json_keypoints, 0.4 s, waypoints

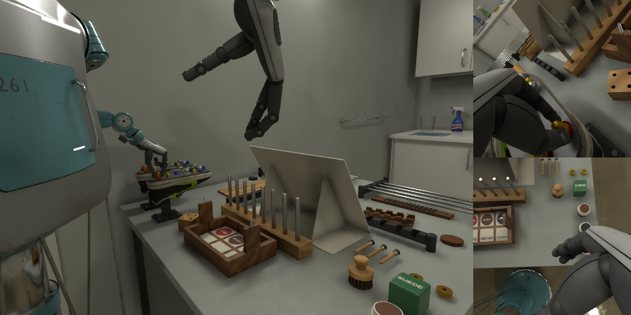R 412 -6 424, -72 23 -65, 69 19 -69, 96, tips 15 -12 123, 21 106 124, 4 106 125. L 57 534 186, 0 -1 -100, -88 -48 0, 3, tips 15 -33 125, 16 -59 126, 7 -44 65. Base. Camera 482 -394 416, -13 97 -18, 99 13 -4
{"right": {"points": [498.9, -33.6, 502.1, 372.3, -17.2, 463.8, 452.6, 5.0, 383.2], "thumb": [15.0, -12.1, 123.1], "index": [21.2, 105.7, 124.2], "middle": [4.0, 106.3, 125.3]}, "left": {"points": [57.3, 534.7, 305.8, 47.1, 528.4, 185.8, 67.4, 539.4, 185.7], "thumb": [15.3, -33.4, 124.7], "index": [15.6, -58.7, 125.7], "middle": [6.7, -44.3, 64.8]}, "base": [0.0, 0.0, 0.000]}

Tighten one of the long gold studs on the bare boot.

{"right": {"points": [498.9, -33.3, 501.9, 372.3, -17.0, 463.6, 452.7, 5.3, 383.0], "thumb": [15.0, -12.0, 123.1], "index": [21.2, 105.6, 124.3]}, "left": {"points": [58.6, 534.9, 304.8, 48.6, 538.0, 184.9, 67.7, 532.1, 184.8], "thumb": [17.0, -55.8, 116.6], "index": [19.1, -38.7, 117.7], "middle": [6.6, -44.3, 63.5]}, "base": [-0.1, 0.0, 0.000]}
